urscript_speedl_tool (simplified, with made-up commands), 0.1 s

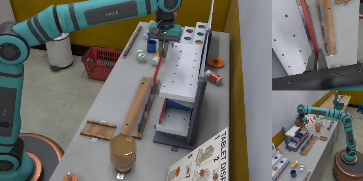R 113 573 913, 1 100 0, -97 1 25, 6. Base. Camera 868, 1 64 77, 100 -2 0

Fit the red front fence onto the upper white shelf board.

speedl(in_tool([0.002, -0.045, 0.069, 0.00, 0.00, 0.00]), a=5)
rq_move(255)
set_base([0.000, 0.000, 0.00])
